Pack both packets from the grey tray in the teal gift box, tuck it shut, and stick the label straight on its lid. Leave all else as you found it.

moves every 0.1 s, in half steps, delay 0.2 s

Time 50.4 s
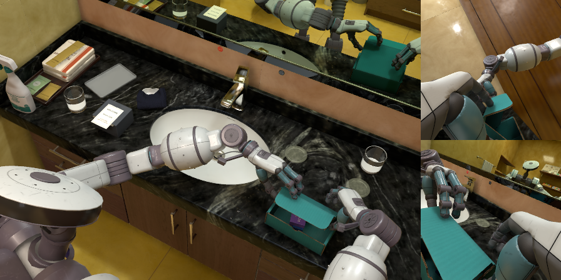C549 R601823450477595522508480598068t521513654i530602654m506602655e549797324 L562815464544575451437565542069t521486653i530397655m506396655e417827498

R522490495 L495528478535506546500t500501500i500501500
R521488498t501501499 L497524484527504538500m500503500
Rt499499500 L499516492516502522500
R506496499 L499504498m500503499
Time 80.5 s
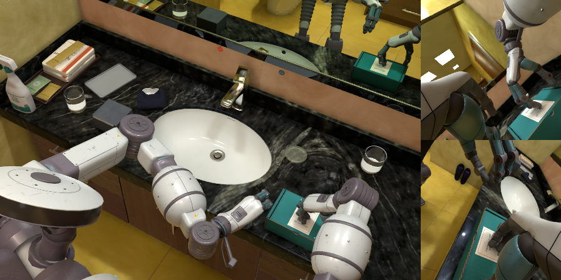C549 R589831444516598493426517565067t521514654i529601655m506602654e552789337 L542813447544571555439568460023t521463653i530421654m505420654e439791504

R493522488
R500518500
hold
R503510501i500502500
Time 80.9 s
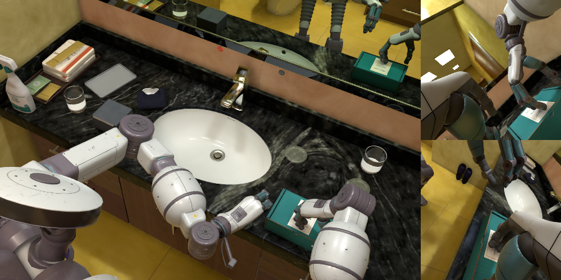C549 R586831439517598493426517565067t521514654i529601654m506602654e552790332 L542812447544571555439569460023t521463653i530421654m505420654e439791504

hold
hold
Ri500503501
R503500501 Lt500504500i500496500m500496500
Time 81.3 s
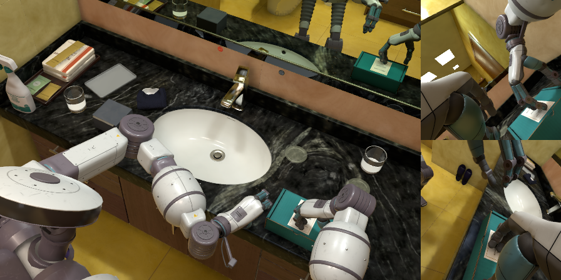C549 R586832439516598493425517565066t521514654i530600654m506602654e552790332 L542813447544571555439569460023t521463653i530421654m505420654e439791504

R503486501i500503501 Lt500507500i500493500m500493500
R504466500499502498500i500503500 Lt500510500i500490500m500490500
R509448501500504500500i500500499 Lt500511500i500490500m500490500
R523438499498510501500e508464509 Li500493500
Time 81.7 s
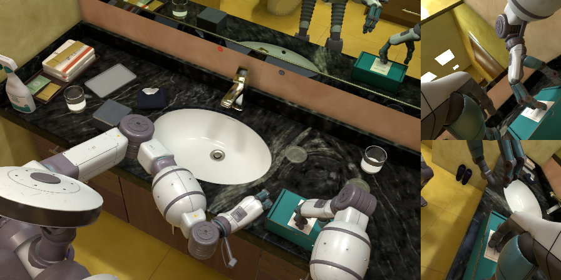C549 R586831439516598493426517565068t521514654i530602655m506602654e552790332 L542813447544571555439568460029t521467653i530417654m505417654e439791504

R541436500498516501500i500499500 Lt500504500
R559432501499522503500
R570432501497526503500
R574430501497528503500
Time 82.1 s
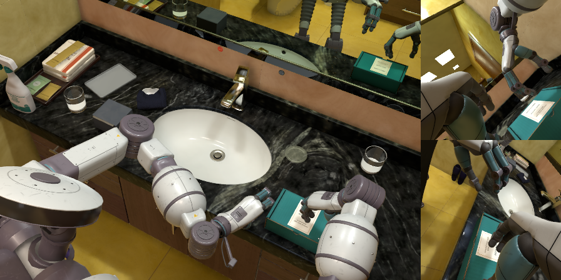C549 R591819439515598491430517569068t521514654i530602654m506602654e553783334 L542813447544571555439569460049t521477653i530407654m505407654e439791504

R574430501496528502500
R565440499496524502500
R548454499498518501500
R529474501500512500500
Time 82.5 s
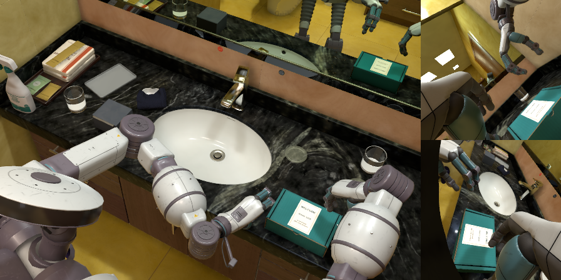C549 R606805439510599487444517581067t521514654i530602655m506602654e555774342 L542813447544571555439569460050t521477653i530407654m505407654e439791504

R513490501499504498500
hold
R500500500
hold
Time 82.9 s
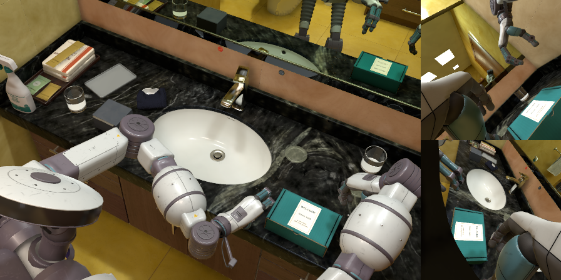C549 R613798439508599485452517586067t521514654i530602655m506602654e555769347 L542813447544571555439569460050t521477653i530407654m505407654e439791504

hold
hold
L499500498
hold
hold
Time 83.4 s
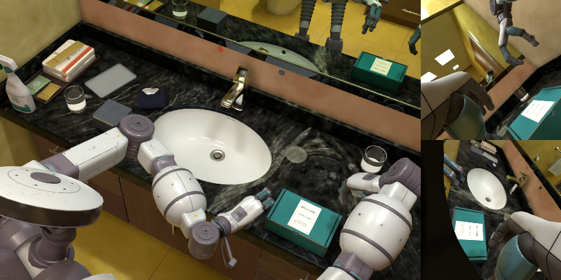C549 R613798439509598485451517586067t521514654i530602655m506602654e555769347 L542813447544571555439569460050t521477653i530407654m505407654e439791504

hold
hold
hold
hold
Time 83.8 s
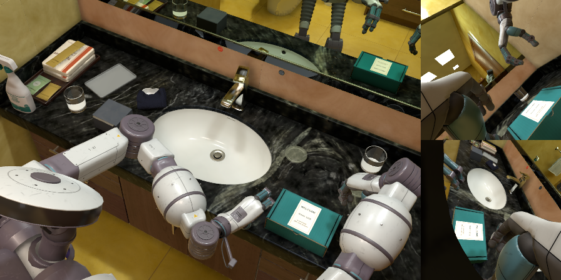C549 R613798439509598485451517586067t521514654i530602655m506602654e555769347 L542813447544571555439569460050t521477653i530407654m505407654e440791504

hold
hold
hold
hold
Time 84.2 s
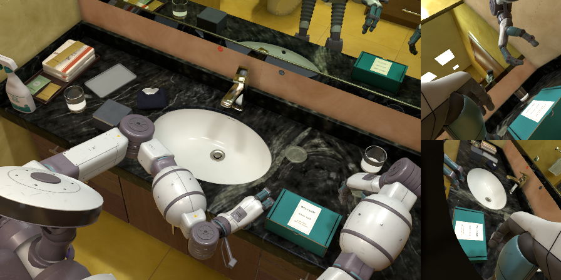C549 R613798439509598485451517586067t521514654i530602655m506602654e555769346 L542813447544571555439569460050t521477653i530407654m505407654e440791504

done
